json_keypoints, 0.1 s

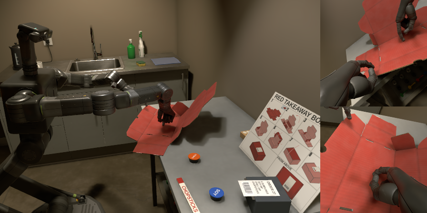R 626 -48 882, -30 -19 -93, 55 77 -33, 0, tips 33 78 94, 29 108 122, 5 40 64, -10 38 59, -22 37 54. L 513 207 899, 14 -13 -98, -98 13 -15, 0, tips 33 -78 95, 29 -110 121, 6 -40 64, -10 -37 58, -22 -37 55. Base. Camera 475 -1257 1530, 11 91 -40, 99 -14 -3
{"right": {"points": [662.1, -25.3, 993.8, 620.2, -55.5, 885.0, 631.2, -40.1, 878.3], "thumb": [32.8, 78.1, 94.5], "index": [29.0, 107.5, 121.9], "middle": [5.2, 39.9, 64.0], "ring": [-9.7, 37.8, 58.7], "little": [-21.8, 37.0, 54.3]}, "left": {"points": [496.8, 222.9, 1017.1, 503.5, 208.6, 897.7, 523.1, 205.9, 900.8], "thumb": [32.6, -78.2, 94.6], "index": [28.7, -109.8, 121.2], "middle": [5.7, -40.2, 63.8], "ring": [-9.9, -37.4, 58.5], "little": [-21.9, -37.5, 54.8]}, "base": [0.0, 0.0, 0.000]}

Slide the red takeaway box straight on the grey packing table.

{"right": {"points": [661.4, -26.8, 984.8, 617.4, -60.6, 877.9, 628.3, -45.6, 870.5], "thumb": [32.2, 78.3, 94.5], "index": [25.2, 98.9, 124.1], "middle": [5.3, 39.1, 64.5], "ring": [-10.4, 37.4, 58.3], "little": [-21.6, 37.1, 54.2]}, "left": {"points": [547.5, 241.7, 1025.5, 557.6, 231.1, 906.0, 577.0, 228.1, 909.6], "thumb": [32.5, -78.4, 94.7], "middle": [5.3, -40.3, 64.3], "ring": [-10.0, -37.2, 58.3], "little": [-21.7, -37.5, 54.7]}, "base": [0.1, 0.0, 0.000]}
